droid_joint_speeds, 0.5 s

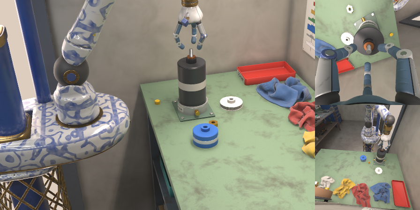R joints 2 25 33 90 -15 69 -90, 502 181 285, 1 0 -100, -55 83 -1, 56, tips 0 -36 146, 31 18 146, -31 18 147. Torso joints 587. Base. Camera 115 -1351 926, 14 86 -49, 98 -19 -7

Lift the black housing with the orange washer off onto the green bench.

[-0.03, 0.13, -0.04, 0.17, -0.09, -0.28, 0.02, 0.68, 0.000, 0.016, 0.000, -0.014, -0.008, 0.000, 0.014, -0.008, 0.000, 0.000, 0.000, 0.000, 0.000]
